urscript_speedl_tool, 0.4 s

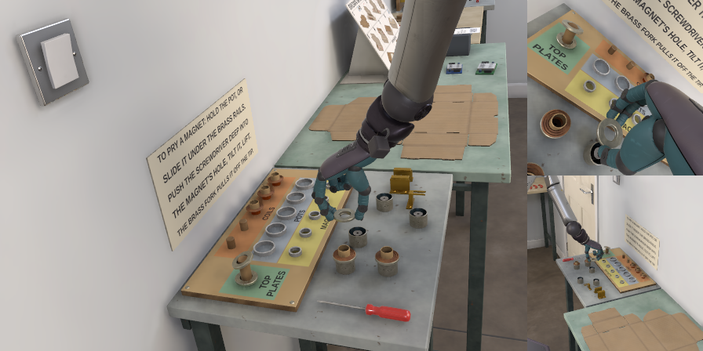R 69 490 799, 1 100 0, -93 0 36, 34, tips 15 21 124, 24 70 125, 6 70 125, -10 40 61, -21 40 55. Base. Camera 554, -7 44 89, 99 15 0

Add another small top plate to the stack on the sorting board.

speedl(in_tool([0.147, 0.155, 0.001, 0.00, 0.00, 0.00]), a=5)
rq_move(203)
set_thumb([0.000, 0.002, 0.000])
set_index([0.000, 0.000, 0.000])
set_middle([0.000, 0.000, 0.000])
set_ring([0.000, 0.002, -0.005])
set_little([-0.001, 0.001, -0.003])
set_base([0.000, 0.000, 0.000])
